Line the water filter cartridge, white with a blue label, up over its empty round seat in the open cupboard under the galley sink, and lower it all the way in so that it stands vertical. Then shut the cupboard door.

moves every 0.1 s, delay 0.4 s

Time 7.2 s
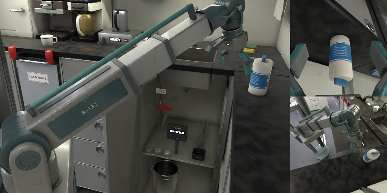C524 R586576474531594515457500590096e548534456

R538505519
R528503514
R516501508
hold
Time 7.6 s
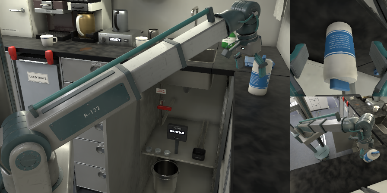C524 R602581482531594515457500590096e564537464

hold
R500500500500500500460
R500500500500500500460
R500500500500500500460
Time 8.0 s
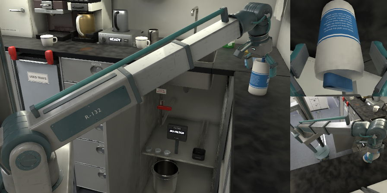C524 R613583487531594515457500590096e575538469

R500500500500500500460
R500500500500500500460
R500500500500500500460
R500500500500500500490
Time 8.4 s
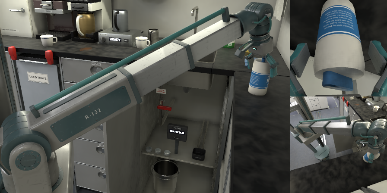C524 R614583487531594515457500590089e575538469

R500500500500500500490
R500500500500500500490
hold
hold
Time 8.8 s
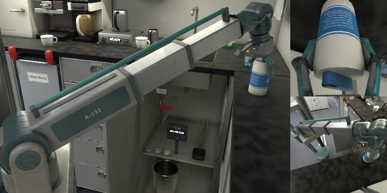C524 R614582487531594515457500590065e575538469

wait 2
R499494499
R496486500
R486475503
R474468508
R459473518
R448483527
R441495533
R439503536
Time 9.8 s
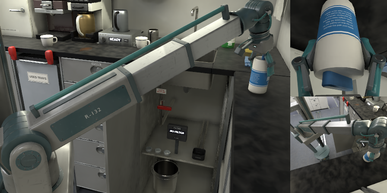C524 R612578488531594515457500590065e572532470

R442513537
R447525537500501500500
R457540535
R468552532
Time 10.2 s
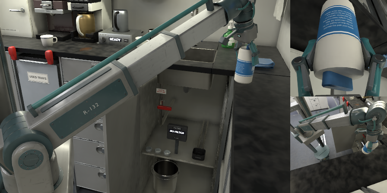C524 R595573497531594515457500590065e556530478

R480561527
R489565523
R495568520
R499569517
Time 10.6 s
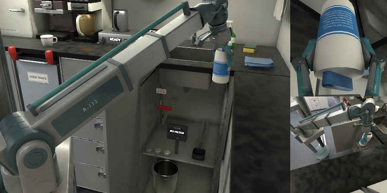C524 R580580507531594514458500591065e544536486

R501569516
R501569516
R502569517
R502569516500501500500
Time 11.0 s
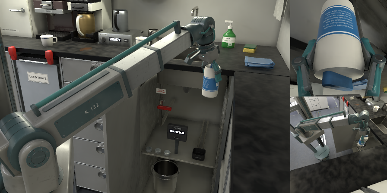C524 R575603517531594514458500591065e539559494

R502569516
R502569516
R501569516
R502569516
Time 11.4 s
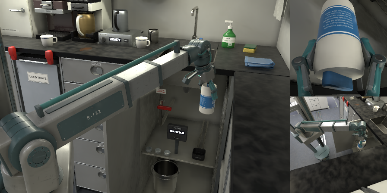C524 R576627522531594514458500591065e540579498

R502569516
R502569516
R502569516
R501569517
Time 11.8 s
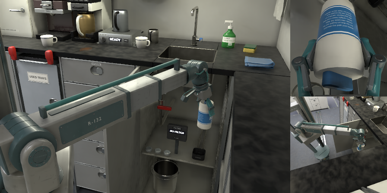C524 R577647527531594514459500591065e540594502

R501569517
R501569517
R502569516
R502569516
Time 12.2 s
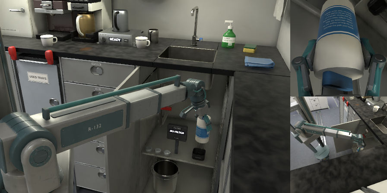C524 R578670532531594514459500591065e541614507

R502565515500501500500
R502560514
R501546510
R500532507
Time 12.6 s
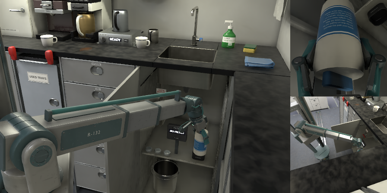C524 R578696538531594514459500591065e543640514

R500516504
hold
hold
hold
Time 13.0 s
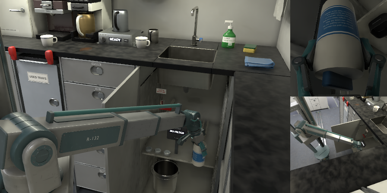C524 R579715543532594513460501591065e544655518

hold
R500500503500498500500
R502500508500495500500
R504501518500489500500
R506502527500485500500
R508503535500480500500
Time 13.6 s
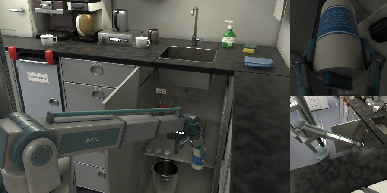C524 R579718543532594514460500591065e545657519

R509503539501477500500
R510503541501476500500
R510503542501475500500
R510503542500475500500
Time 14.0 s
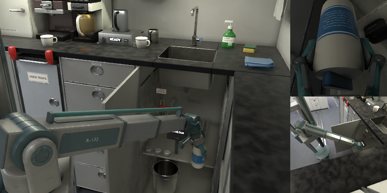C524 R580719548530594516451500587065e547657522

R510503542500475500500
R510503542500475500500
R510503542500475500500
R510503542500476500500
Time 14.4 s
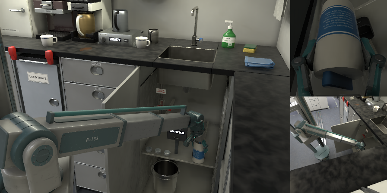C524 R584720563524594525428500569065e555660533

R510503541500478500500
R509503538500483500500
R508504534500489500500
R506507525
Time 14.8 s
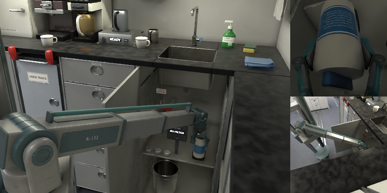C524 R587722577516594530411500546065e563661543

R504511517
R502514509
R500515504
R500515501
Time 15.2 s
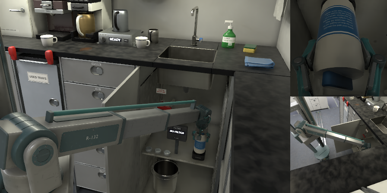C524 R590723588510594532404500529065e568662552

R500515500
R500517499
R500519499
R500519499
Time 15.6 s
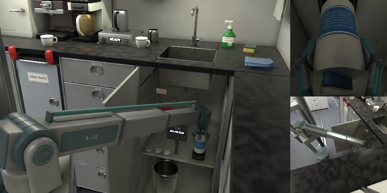C524 R591728592509594533404500528065e570668556

R500516500
R500510500
hold
hold
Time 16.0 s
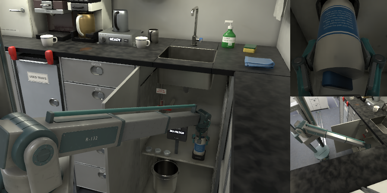C524 R591734592509594533404500528065e570673556

R499502500500500500515
hold
hold
R500500500
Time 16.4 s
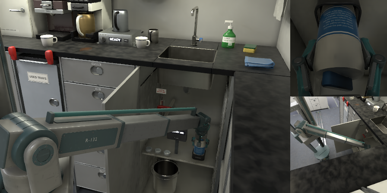C524 R591737592510594533404500528065e570676556

R500500499
R499499493
R497498485
R494496471
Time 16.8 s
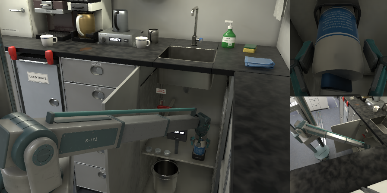C524 R591738592509594533404500528080e570676556

R491495458
R488492448
R485488444500500500496
R480479446500501500500
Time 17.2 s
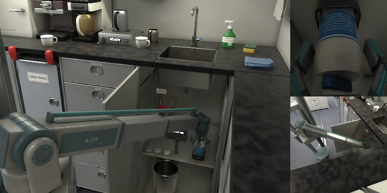C524 R591737589510594533404500528080e569675552

R475469451500502500490
R470457460500504500500
R467449467500505500490
R465443473500505500500
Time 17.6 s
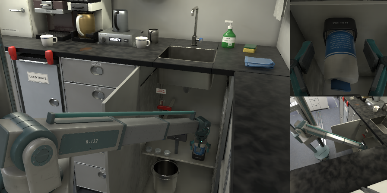C524 R587734573510594533404500528080e563672536

R464441476500505500493
R464440477500505500500
R463440477500505500493
R463440477500505500500
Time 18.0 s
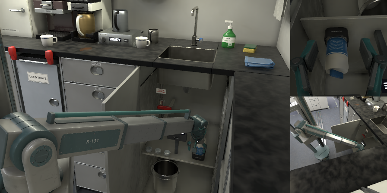C524 R577721560511594533405500532064e552657524

R463440477500505500493
R464440477500506500500
R464441476500506500493
R464440477500505500500
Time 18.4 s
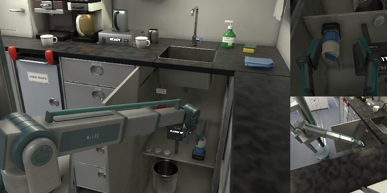C524 R566703553513594532407500537053e542644518

R463440477500505500493
R463440477500505500500
R464441477500505500493
R464441477500505500500
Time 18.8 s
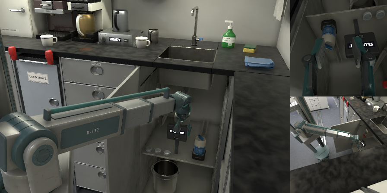C524 R553681545515594531410500543040e526622508

R464441477500505500493
R463440477501505500500
R464440476501506500494
R464440477500506499500
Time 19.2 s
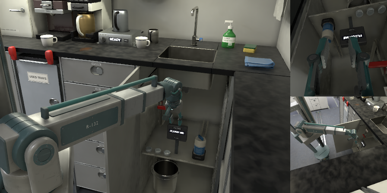C524 R541661538517594530412501548028e513605500

R464441477500505499493
R463441477500505500500
R463441477500505500496
R461442478500507500500
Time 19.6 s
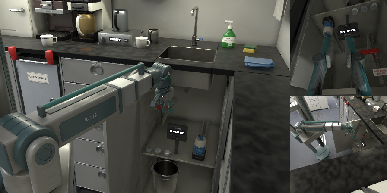C524 R528642530520593530416500554017e500588493

R458444480500508500494
R452449484501512500500
R445456489501515500500
R439466496501519499500
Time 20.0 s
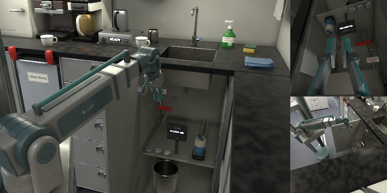C524 R516622523522593529419501559006e488573486

R435476501501522499500
R434486506501524499500
R435493509501525499500
R437499511501526499500
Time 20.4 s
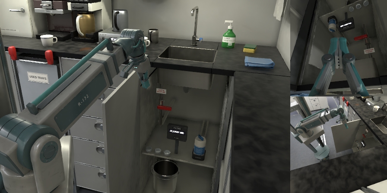C524 R500606517526593526428501569000e471561483

R441506511501526499500
R453523508501525499500
R468541505501523500500
R485554502501520500500
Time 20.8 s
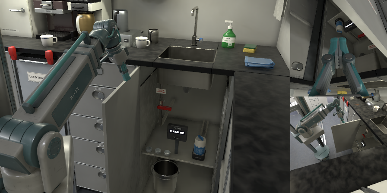C524 R479601519534592519449501586000e450558488

R497557499501516500500
R502548498501511500500
R503535498500507500500
R502519499
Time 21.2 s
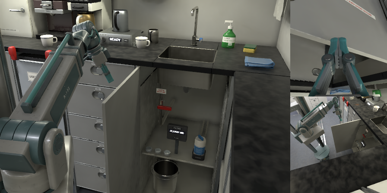C524 R464609522539591510475501597000e438567494

hold
hold
hold
R503500499
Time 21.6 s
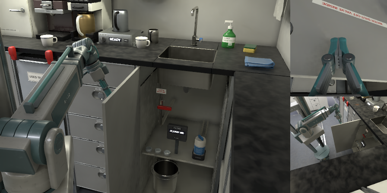C524 R464624522541591505487500599000e438578495

R506500499
R513500497501499500500
R520500495500498500500
R529500492500495500500
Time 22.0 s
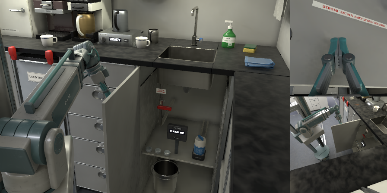C524 R465625522540591505488500599000e438578495

R538500490500493500500
R548500489500490499500
R555500488501487498500
R562500490501485497500
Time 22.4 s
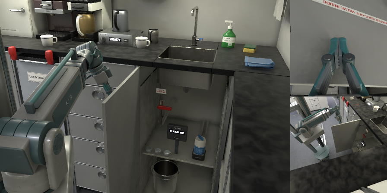C524 R469625521540591505487500599000e441578494

R566500493501483497500
R570500498501483496500
R570500503502482496500
R570500509502482495500
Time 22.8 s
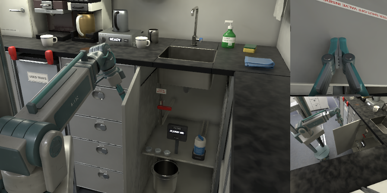C524 R487625516540591512473500596000e456579487

R569500514503482494500
R568500519504482493500
R567500523504483493500
R565500528505483493500
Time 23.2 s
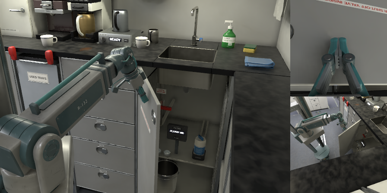C524 R507625516540589520456499590000e470579484

R563500533506483494500
R560500538506482494500
R557500542507482493500
R553500546507482493500
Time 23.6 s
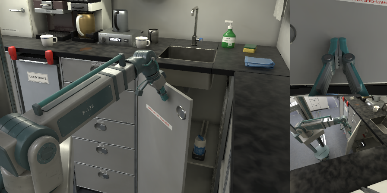C524 R532625523541585533437500578000e493581485

R550500549508483493500
R545500551508483494500
R540501551509484495500
R533500548508486496500
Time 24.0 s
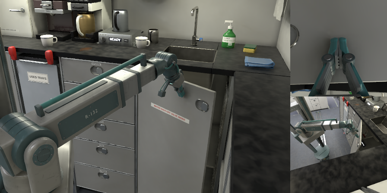C524 R551625536539579547423500564000e512583491

R526500543507488496500
R520500536506490497500
R515500529505492498500
R511500521504494499500
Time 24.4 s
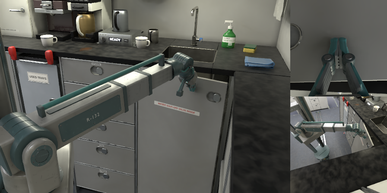C524 R565626552533572561412500548000e528587500

R507500514502496499500
hold
R501500503
hold
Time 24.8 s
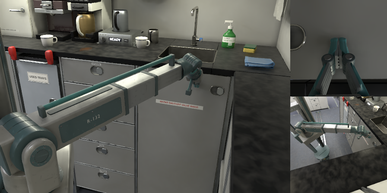C524 R571626563529568568408500539000e537589507

hold
R499500498
R496499492501501500516
R490497480
R484495468500500500540
R478492457500500500540
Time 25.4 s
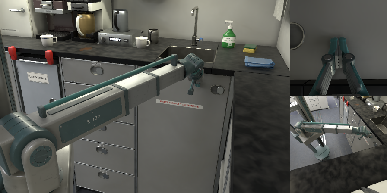C524 R572626564528567569407500537000e538589508

R475491451500500500540
R474490450500500500540
R477491455500500500540
R482493466500500500540
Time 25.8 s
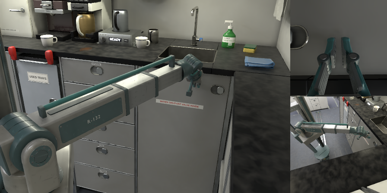C524 R567624556528567569407500538021e533588500

R488496477500500500533
hold
R498499494
hold
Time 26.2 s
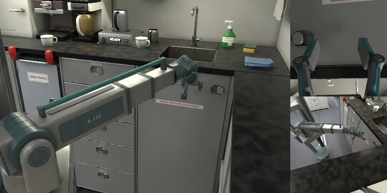C524 R560622542528567569407500538070e526586488

hold
hold
hold
hold
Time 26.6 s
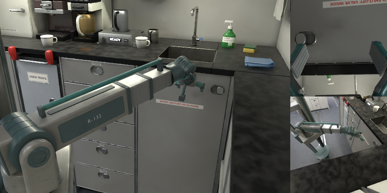C524 R558621538528567569407500538096e523586482

hold
hold
hold
hold
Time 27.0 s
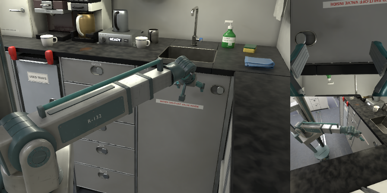C524 R558621538528567569407500538096e523586482

hold
hold
hold
hold
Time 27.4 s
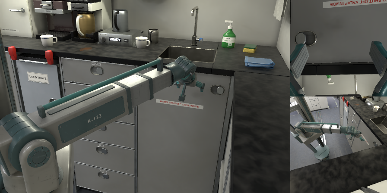C524 R558621538528567569407500538096e523586482

done
